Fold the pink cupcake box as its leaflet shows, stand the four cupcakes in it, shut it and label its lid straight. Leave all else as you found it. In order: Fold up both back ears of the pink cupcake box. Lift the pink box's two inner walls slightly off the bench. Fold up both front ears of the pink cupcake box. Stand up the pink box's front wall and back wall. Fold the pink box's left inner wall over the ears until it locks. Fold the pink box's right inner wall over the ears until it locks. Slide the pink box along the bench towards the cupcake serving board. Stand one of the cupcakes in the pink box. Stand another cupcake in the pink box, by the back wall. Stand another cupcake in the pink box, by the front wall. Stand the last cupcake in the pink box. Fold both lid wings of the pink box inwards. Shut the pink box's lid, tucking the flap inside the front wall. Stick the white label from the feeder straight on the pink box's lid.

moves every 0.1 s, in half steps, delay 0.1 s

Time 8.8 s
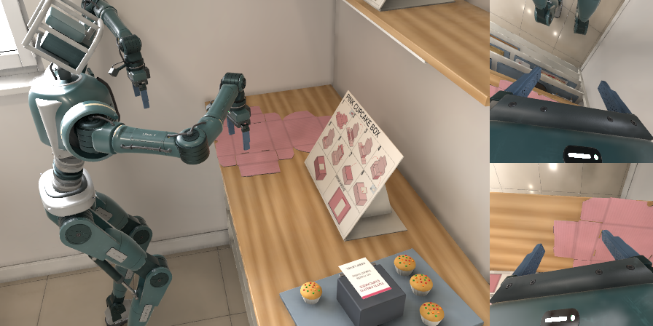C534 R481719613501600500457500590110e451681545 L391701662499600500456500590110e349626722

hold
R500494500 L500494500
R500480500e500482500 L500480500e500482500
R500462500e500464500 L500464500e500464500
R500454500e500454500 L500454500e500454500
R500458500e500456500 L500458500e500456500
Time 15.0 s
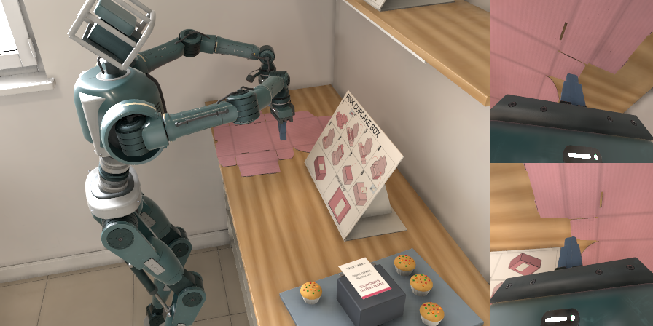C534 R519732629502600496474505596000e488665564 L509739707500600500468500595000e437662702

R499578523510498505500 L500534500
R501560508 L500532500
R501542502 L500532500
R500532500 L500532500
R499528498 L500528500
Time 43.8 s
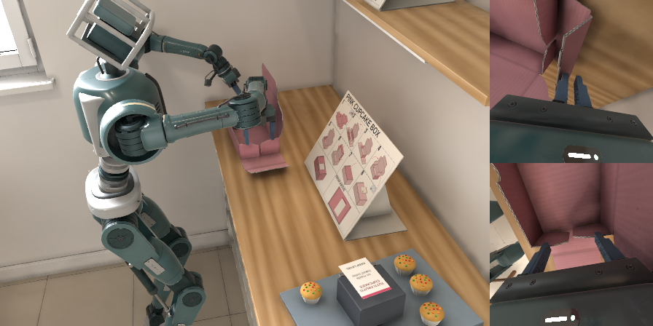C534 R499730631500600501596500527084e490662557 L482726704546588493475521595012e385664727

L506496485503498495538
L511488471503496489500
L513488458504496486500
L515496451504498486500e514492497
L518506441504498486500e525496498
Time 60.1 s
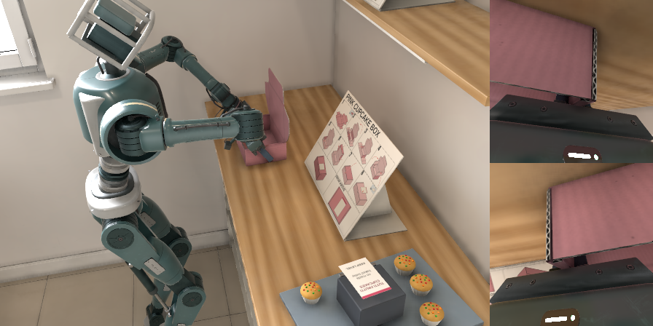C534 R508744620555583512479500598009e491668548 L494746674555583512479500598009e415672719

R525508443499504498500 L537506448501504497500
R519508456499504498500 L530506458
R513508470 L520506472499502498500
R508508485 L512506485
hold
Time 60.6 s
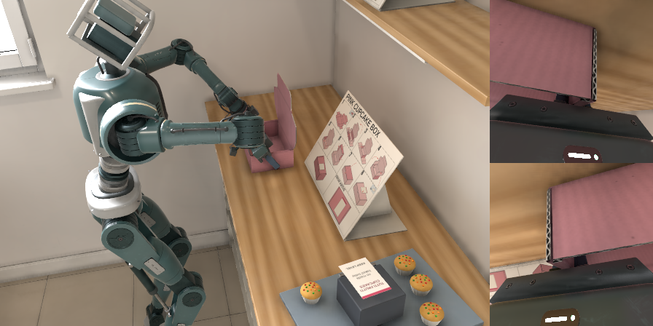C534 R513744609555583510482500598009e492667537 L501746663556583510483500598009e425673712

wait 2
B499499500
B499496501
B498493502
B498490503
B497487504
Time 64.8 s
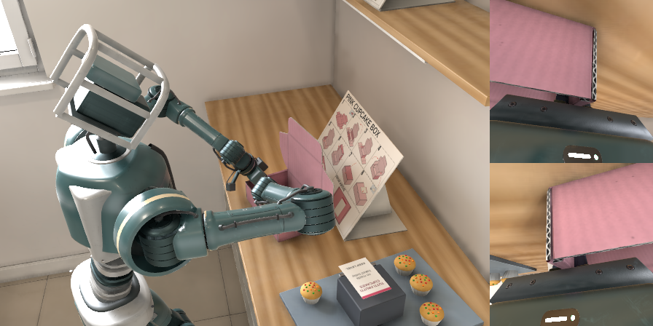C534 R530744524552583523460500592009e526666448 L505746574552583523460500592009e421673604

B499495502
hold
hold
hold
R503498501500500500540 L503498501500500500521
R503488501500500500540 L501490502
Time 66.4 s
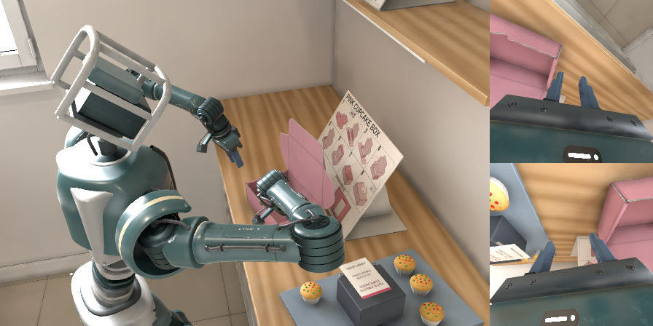C534 R527720488539589524448500585066e519654399 L473716573521597512444502583030e397656608

R490508375494486513500 L406486497484484527500
R491516389495488510500 L425488497488488521500
R492538418494492508500 L455494498492492513500
R494554449496494506500
R499540477
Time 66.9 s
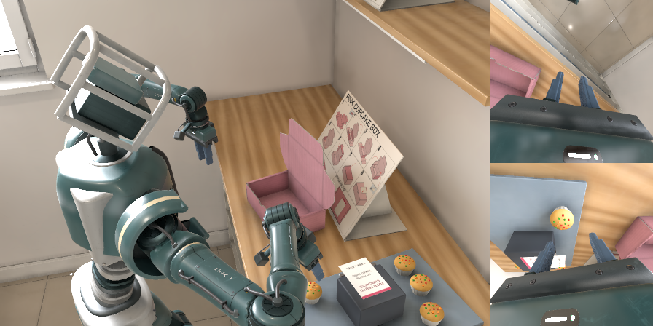C534 R525723462530593523439499580066e501664375 L454713572504600503435500576030e387657608

R499516492
hold
hold
hold
hold
R502500499
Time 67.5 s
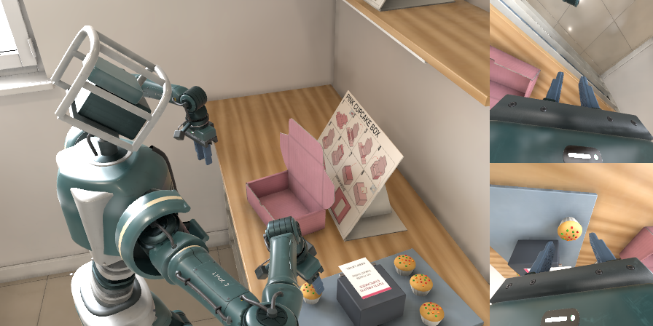C534 R525729459528593523438500579066e499666373 L454713572503600503435500576030e387657608

hold
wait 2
R509500508
R517502513
R514502510
hold
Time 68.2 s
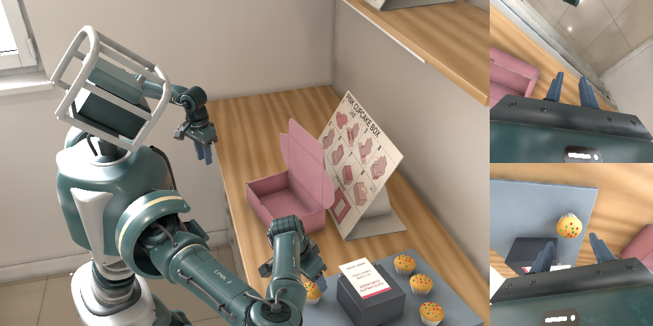C534 R527729460528593523438500579066e501665374 L454713572503600503435500576030e387657608

hold
hold
R500516500500500500497
R498532501500500500496
R497542499
R497544499500500500497
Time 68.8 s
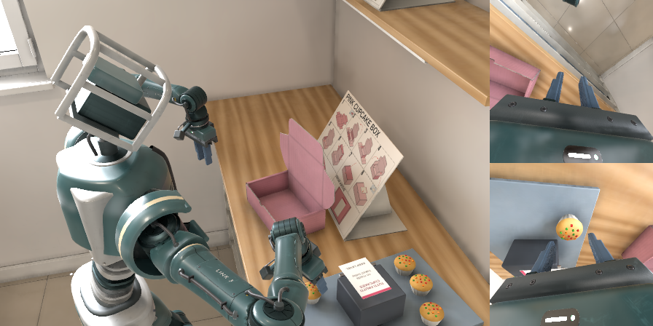C534 R527733460528593523438500579062e502666375 L454713572503600503435500576030e387657608

R499536498
R500526500500500500497
R500512500
R500506500500500500497
R500500500
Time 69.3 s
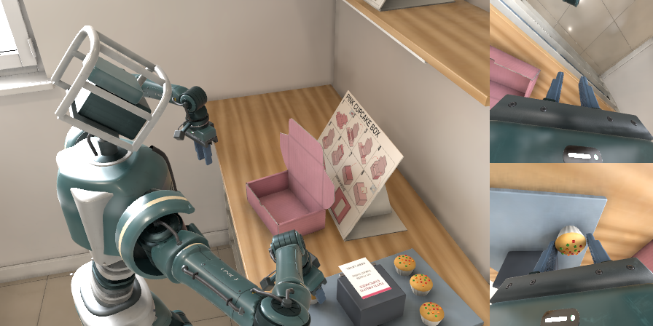C534 R527740460528593522438500579056e503666377 L454713572503600503435500576030e387657608

R500500500500500500497
hold
hold
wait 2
R500498500500500500497
R500498500500500500496
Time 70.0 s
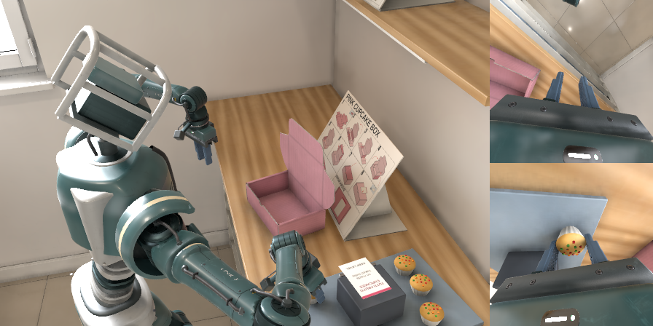C534 R527740460528593522439500579050e503667376 L454713572503600503435500576030e387657608

R500500500500500500509
R500500500500500500497
hold
hold
R500500500500500500496
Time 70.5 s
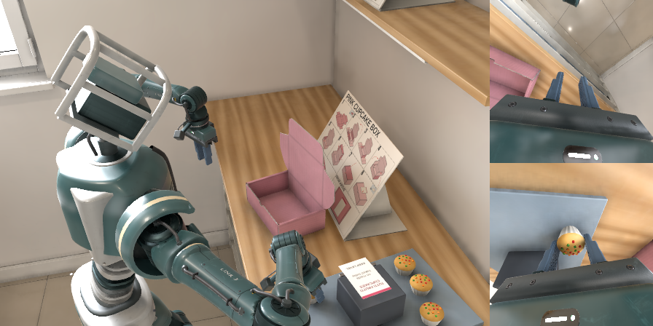C534 R527740460528593522439500579047e503667376 L454713572503600503435500576030e387657608

R500500500500500500509
R500500500500500500497
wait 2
R501462502500500500496
R501424508500500500509
R499402534500502500497
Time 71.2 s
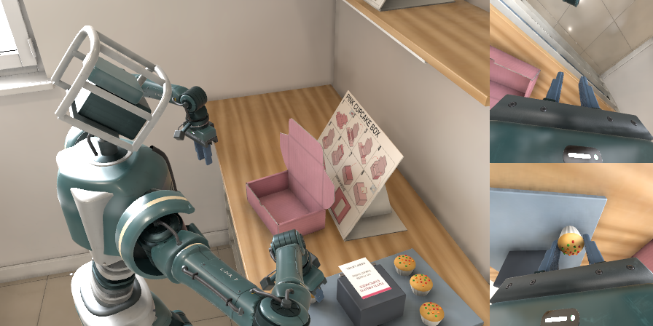C534 R527737460528593522439500579043e503666376 L454713572503600503435500576030e387657608

R497404566500502500509
R496436602498502501500e580444602
R494472626498502501497e588444633
R491494638500504500496e578456653
R489500638502504499509e557472654
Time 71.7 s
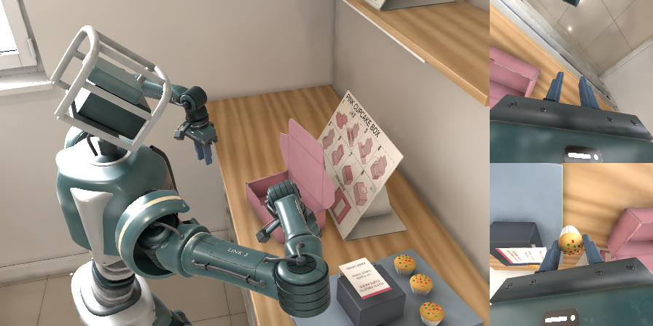C534 R526718484528594521440500580042e520654403 L454713572503600503435500576030e387657608

R490500640502504499500e540482653
R490502642502502499497e523488652
R490502642502502499509e509496647
R491502638502504499500
R492502640
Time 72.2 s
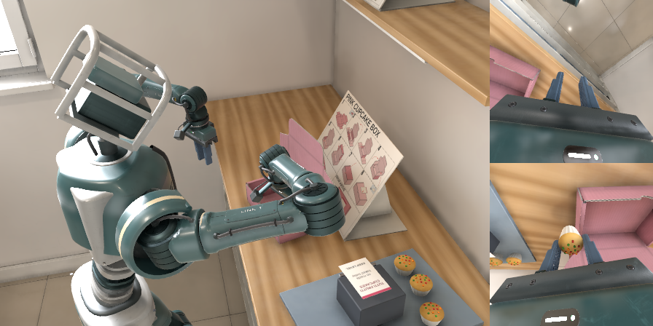C534 R523718517529593520442500582041e526651435 L454713572503600503435500576030e387657608

R493502637502502499500
R493502631502502499500
R494504622501504497500
R494514601
R497522575
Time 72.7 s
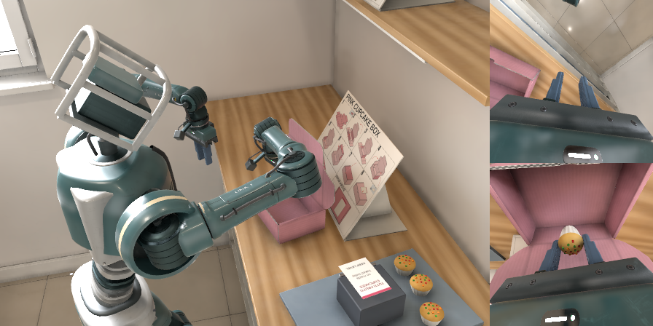C534 R520719552530594519445500584042e518655469 L454713572503600503435500576030e387657608

R501518542
R504508513502500499500
R504502501
hold
hold
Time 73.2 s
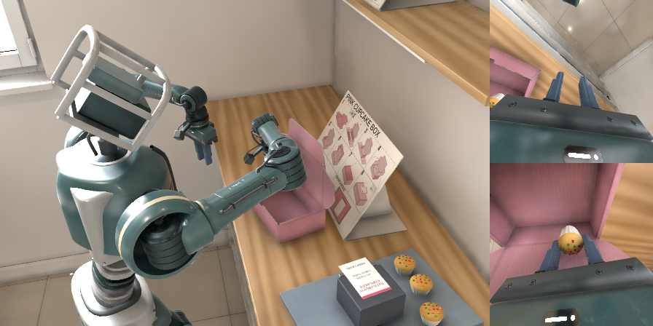C534 R520722562530593520446500584042e512658478 L454713572503600503435500576030e387657608

hold
R499524498
R499550496501502497500
R499568496
R499570498
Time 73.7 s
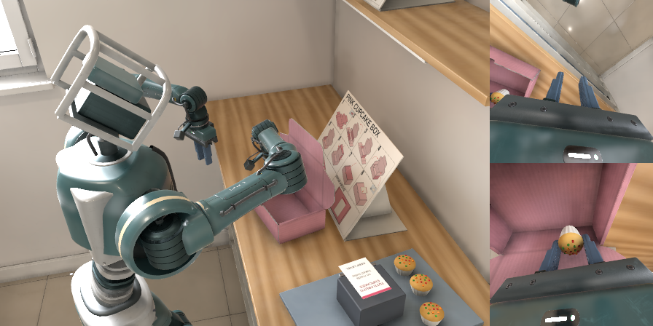C534 R520729562531593520446500584042e513661478 L454713572503600503435500576030e387657608

R500564500
R498554501
R498538501
R499526498
R499514498500500500509
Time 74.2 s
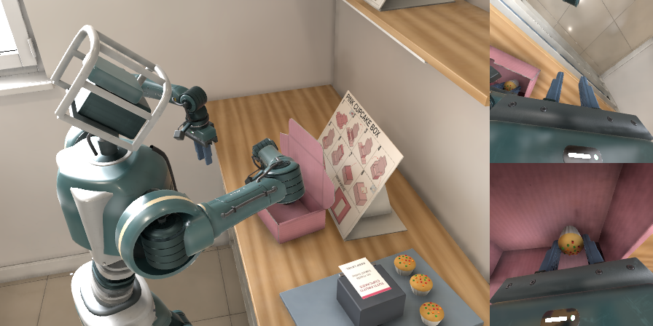C534 R520742562532593520447500585042e512669480 L454713572503600503435500576030e387657608

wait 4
R500504500
hold
hold
R500502500500500500524
R500492500
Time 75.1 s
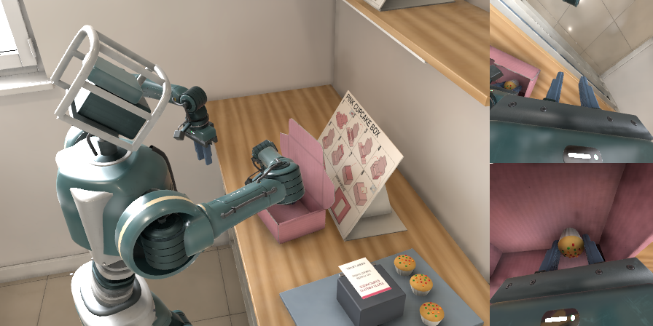C534 R520743562532593520447500585042e512670480 L454713572503600503435500576030e387657608

R501456497
R504416492
R511398465501508502500
R520408434499516504500
R532440401499522504500
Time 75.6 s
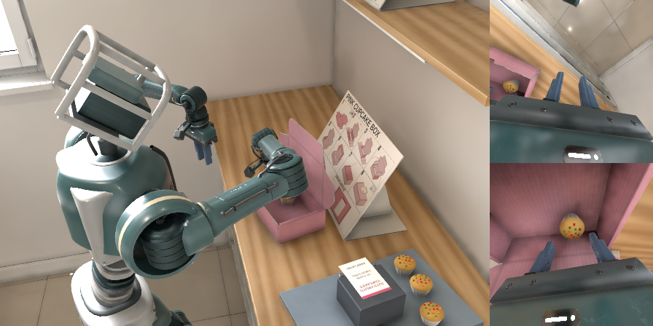C534 R520729559532593520448500586066e514661475 L454713572503600503435500576030e387657608

R537472378497526505500
R538494367497530505500
R538500367497530505500e528482394
R540502367497530505500
R539502365497530505500
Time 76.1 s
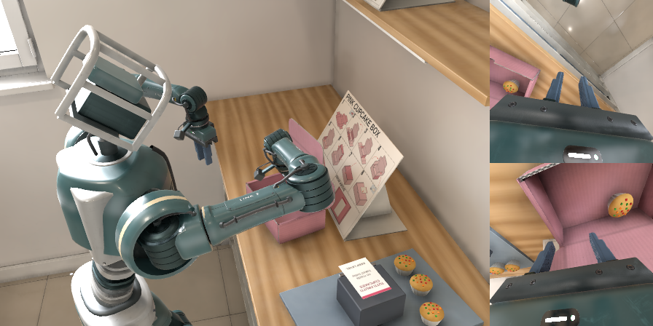C534 R530721529532594512469498595066e524653450 L454713572503600503435500576030e387657608

R538502367497530505500
R541502369497530505500
R554502377499532504500
R570502388499534504500
R595502412497534505500e488504445
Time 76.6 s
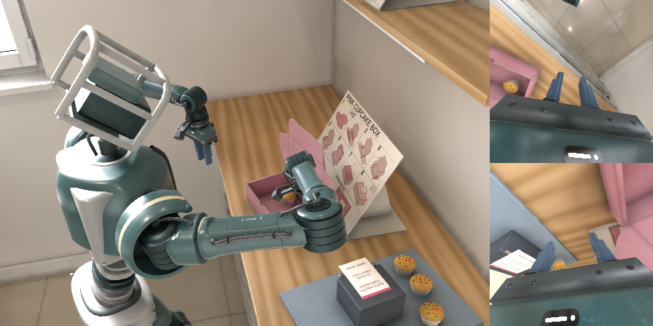C534 R541721495530595504496498600066e525653419 L454713572503600503435500576030e387657608

R615502439497532505500
R628500460497530505500
R628504468499530504500
R624508474499528503500
R611518478499524503500
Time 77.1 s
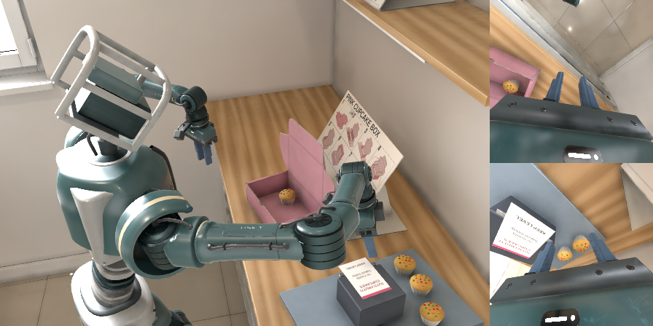C534 R574721478524597494527499596066e525657417 L454713572503600503435500576030e387657608

R582538486501518502500
R546554493500510500500
R520540497499504498500
R506516500
hold
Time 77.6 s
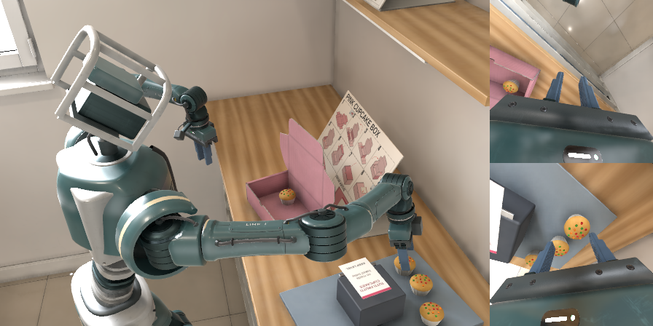C534 R589730475522597491538500592066e527662425 L454713572503600503435500576030e387657608

hold
R501502508500514500500
R503502514500530500500
R502504518500536500500
R501502516500534500500
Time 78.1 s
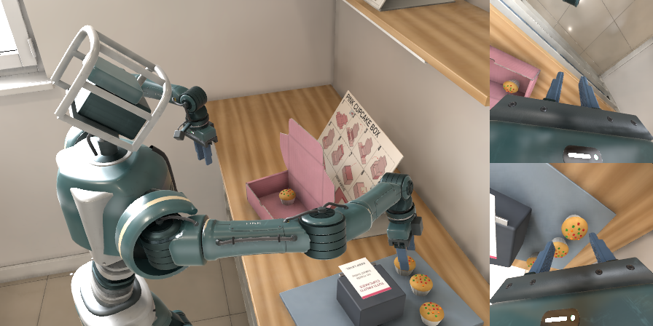C534 R589730477521597488551500586066e527663430 L454713572503600503435500576030e387657608

R501500508500520500500
R501500502
hold
hold
R498514501500500500497
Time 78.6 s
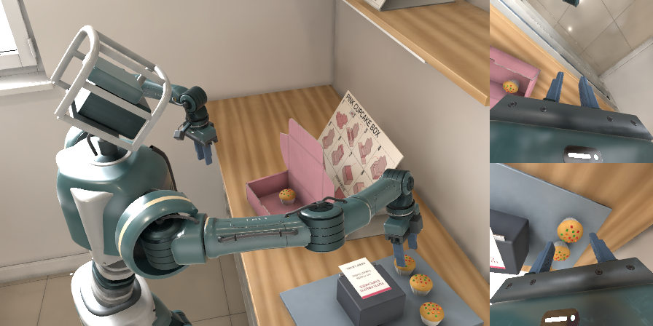C534 R589731478519597486561500579066e527663433 L454713572503600503435500576030e387657608

R498528501
R498540501
R500542500499500498497
R500536500
R500526500500500500497
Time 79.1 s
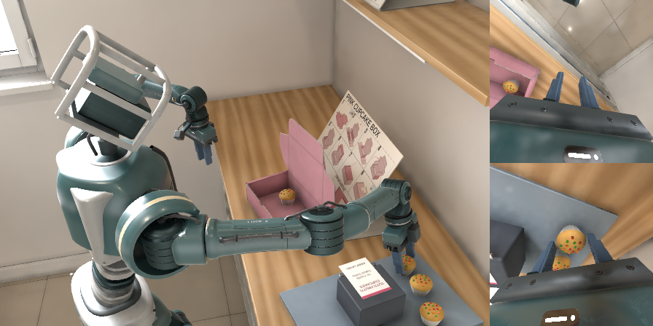C534 R589739478519597485561500579060e527667434 L454713572503600503435500576030e387657608

R500514500
R500506500500500500497
hold
R500498500500500500497
hold
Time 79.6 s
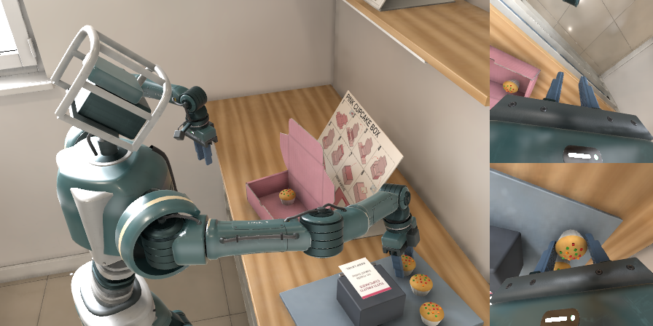C534 R589742478519597485561500579053e527669435 L454713572503600503435500576030e387657608

R500500500
hold
hold
R500498500500500500497
R500498500500500500496
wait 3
R500496500
R500466500
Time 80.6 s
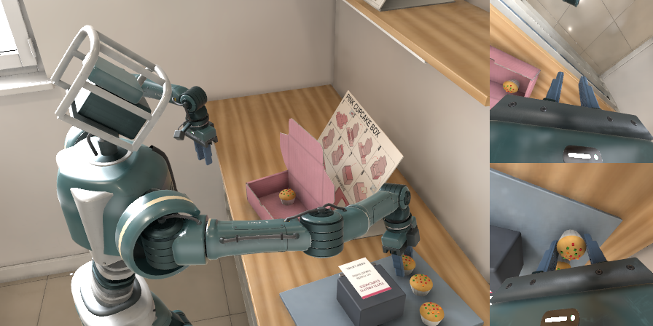C534 R589741478519597486561500579048e527669435 L454713572503600503435500576030e387657608

R496430501
R473404507500494500500e496440470
R446402514500484500500
R412430521498476501500
R387464527499470503500
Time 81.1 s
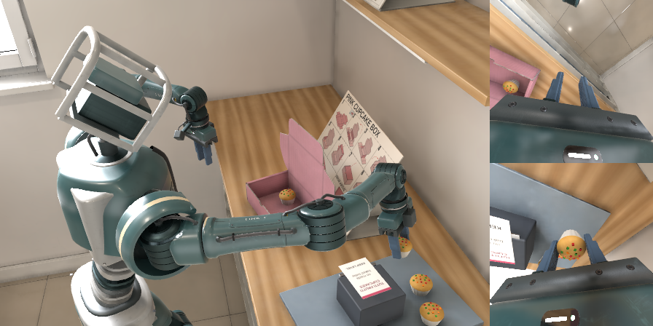C534 R583724480520597487557499582048e527658429 L454713572503600503435500576030e387657608

R373490530501466502500
R369498531501464502500
R368500533501464502500
R368500535501464502500
R370500539501464502500
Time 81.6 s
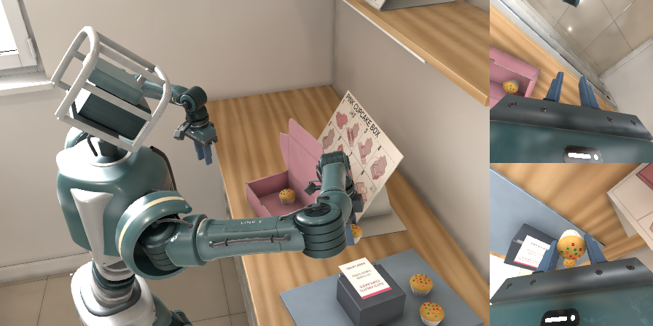C534 R552719487523597493530500596048e525653419 L454713572503600503435500576030e387657608

R379500549498462501500e504482537
R408502577498460501500
R437502607501456502500
R476502626501460504500
R502502632501462502500
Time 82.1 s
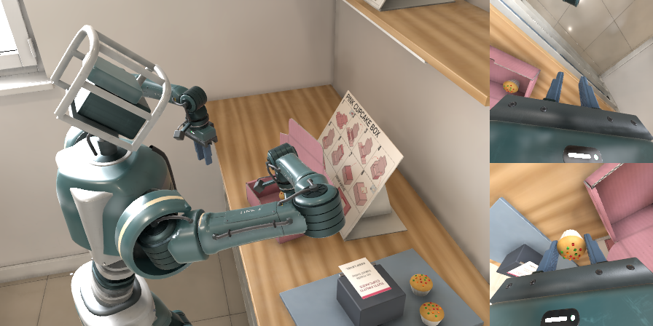C534 R525719505525597501494500600048e526650432 L454713572503600503435500576030e387657608

R515502628500466500500
R516506617502470499500
R514514594503476501500
R511524572502480499500
R507518540
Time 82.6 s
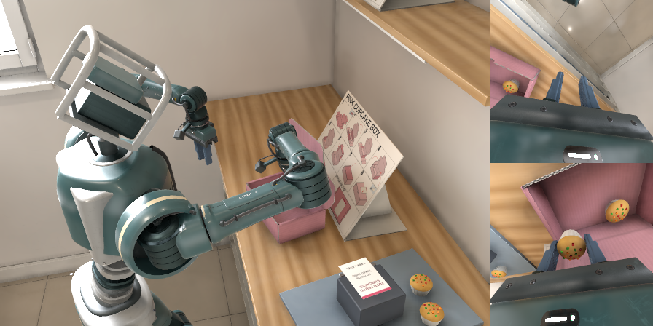C534 R527720535522597508466500594048e522655457 L454713572503600503435500576030e387657608

hold
R503500501502500499500
hold
R500504500
R499522503500498500500
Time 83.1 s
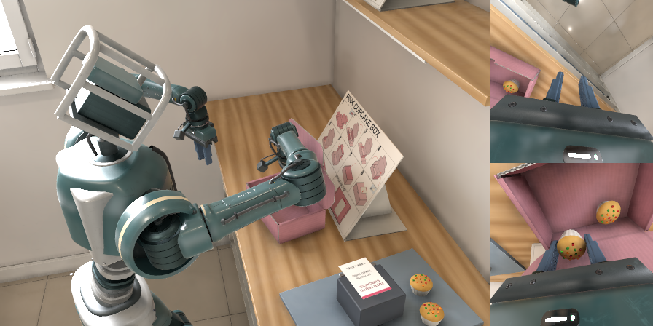C534 R528723540522597509462500592048e521657462 L454713572503600503435500576030e387657608

R497542503500496500500
R497560503
R498568501
R498564501e497530511
R500554500e497522509
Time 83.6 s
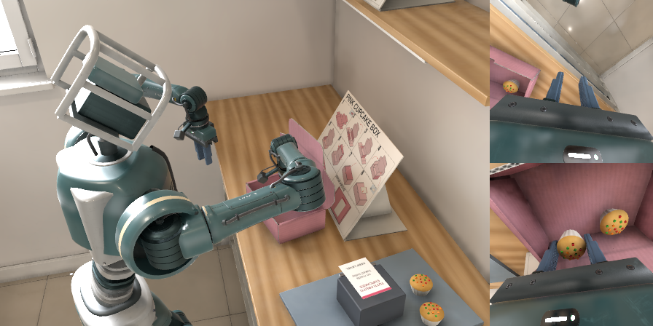C534 R527734541522597510460500592048e521663463 L454713572503600503435500576030e387657608

R500538500
R499526498
R500512500
hold
hold
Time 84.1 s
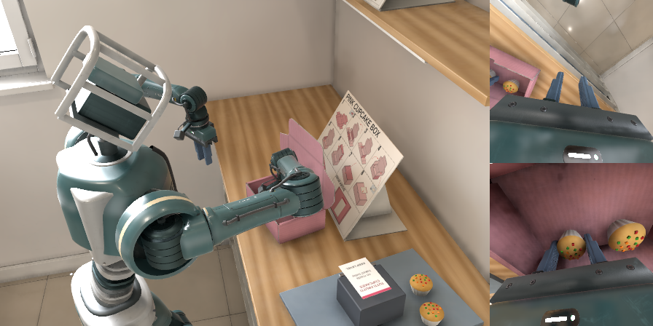C534 R527744541522597510460500592048e521667465 L454713572503600503435500576030e387657608

hold
R500498500500500500518
R500490500
R499456498
R500420494
R496400470500502500500
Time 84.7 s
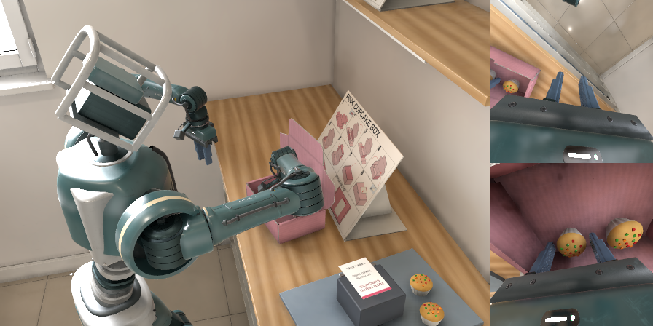C534 R527740541522597510460500592066e521665464 L454713572503600503435500576030e387657608

R494406439500504500500
R491436404500506500500
R488470380498508501500
R488492369499508503500
R494498367499508503500
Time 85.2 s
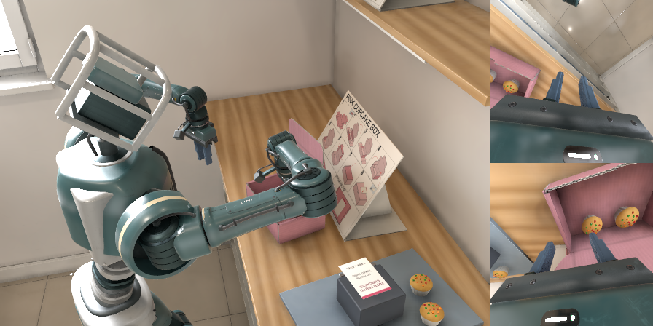C534 R525721519523597509464500593066e526652438 L454713572503600503435500576030e387657608

R519502374498510501500e496494379
R548502383498510501500
R580504404498510501500
R603504424498510501500
R616504436498508501500
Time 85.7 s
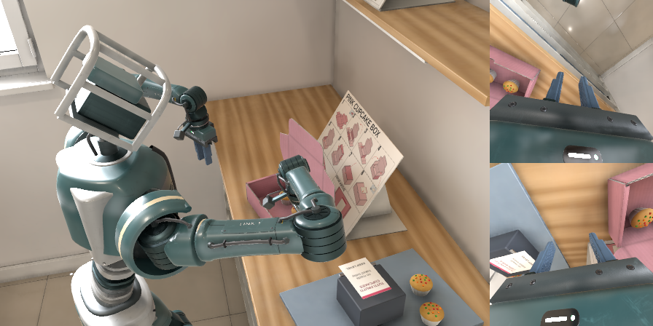C534 R534721492523597507471500596066e524653414 L454713572503600503435500576030e387657608

R618502442500508500500
R620502443500508500500
R620500443500508500500e497504491
R620502443499508498500
R618500444499508498500
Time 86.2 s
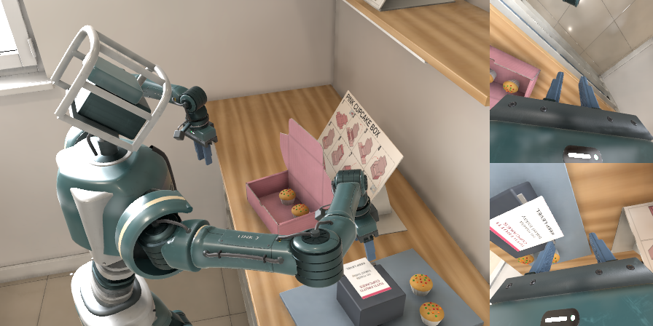C534 R565721476522597505478500598066e522656405 L454713572503600503435500576030e387657608

R613508446499508498500
R601516454499508498500
R573538467
R544552481499502498500
R520540491
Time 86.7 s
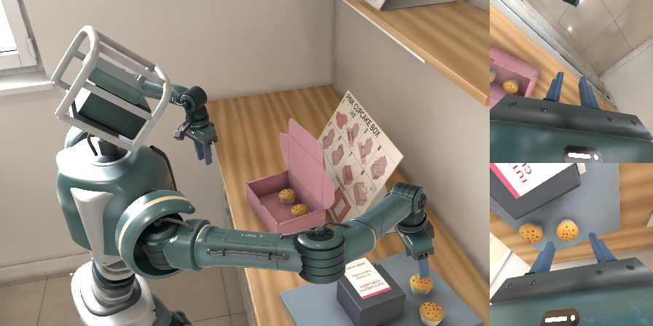C534 R591725463523597504485500599066e524660411 L454713572503600503435500576030e387657608

hold
hold
R499500503
hold
hold
hold
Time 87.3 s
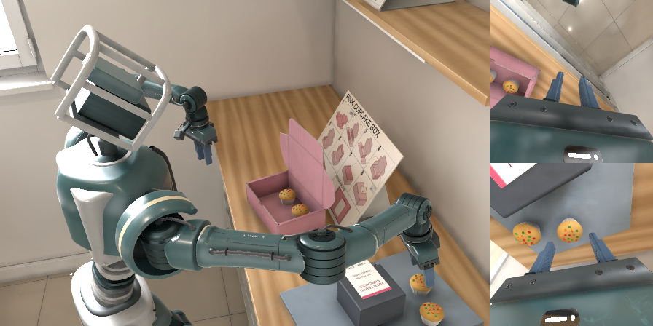C534 R594730462524597503485500599066e525663412 L454713572503600503435500576030e387657608

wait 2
R500518500500500500497
R501534497
R503544497
R502542499
R500536500
